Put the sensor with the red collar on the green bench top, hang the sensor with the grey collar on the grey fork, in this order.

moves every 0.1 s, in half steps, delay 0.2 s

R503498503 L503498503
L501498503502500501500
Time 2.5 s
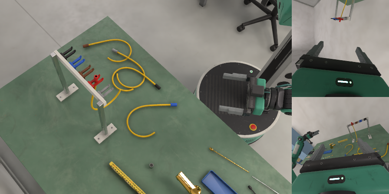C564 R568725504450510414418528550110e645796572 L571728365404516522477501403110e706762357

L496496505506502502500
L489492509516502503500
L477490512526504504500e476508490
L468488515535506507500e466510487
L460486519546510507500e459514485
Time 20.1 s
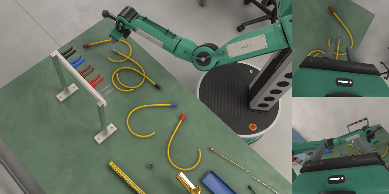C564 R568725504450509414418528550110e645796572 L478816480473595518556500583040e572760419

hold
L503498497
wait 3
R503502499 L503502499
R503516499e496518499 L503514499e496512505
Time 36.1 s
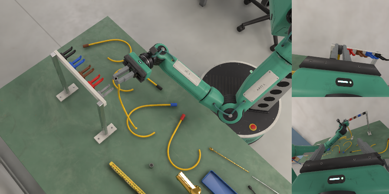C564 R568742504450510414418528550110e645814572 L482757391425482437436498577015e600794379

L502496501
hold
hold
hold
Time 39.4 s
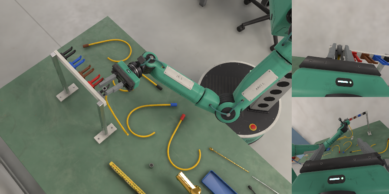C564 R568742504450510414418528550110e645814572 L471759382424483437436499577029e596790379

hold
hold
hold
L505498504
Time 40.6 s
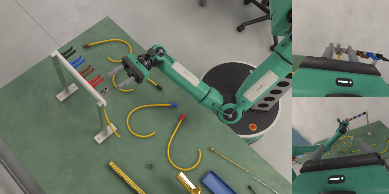C564 R568742504450510414418528550110e645814572 L484755392424483437436499577057e601794379

L541478534e503510511
L525486521e499504508
hold
hold
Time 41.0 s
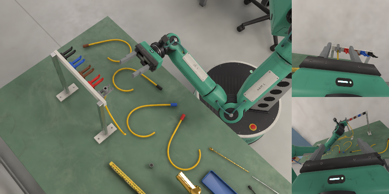C564 R568742504450510414418528550110e644814572 L494750401424484437437499577060e602797381

hold
hold
hold
hold
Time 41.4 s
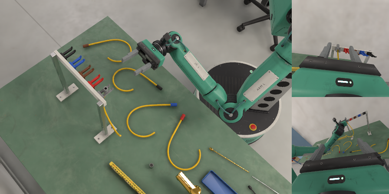C564 R568742504450510414418528550110e645814572 L494750401424483437436499577060e602797381

hold
hold
hold
hold
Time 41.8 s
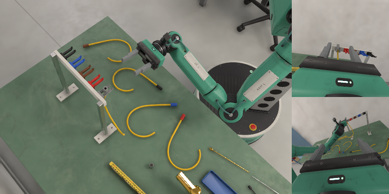C564 R568742504450510414418528550110e645814572 L494750401424483437436499577060e602797381

hold
hold
hold
hold
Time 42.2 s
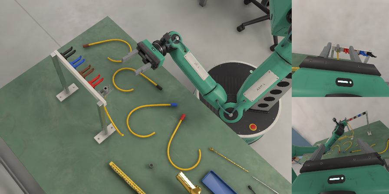C564 R568742504450510414418528550110e645814572 L494750401424483437436499577060e602797381

hold
hold
hold
hold
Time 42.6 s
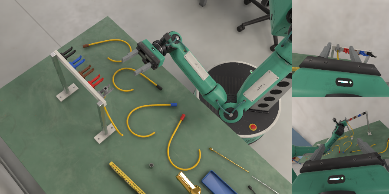C564 R568742504450510414418528550110e645814572 L494750401424483437436499577060e602797381

hold
hold
hold
hold
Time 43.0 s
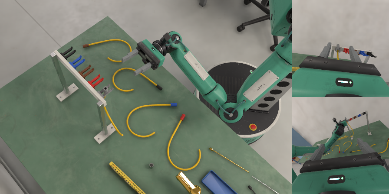C564 R568742504450510414418528550110e645814572 L494750401424483437436499577060e602797381

done
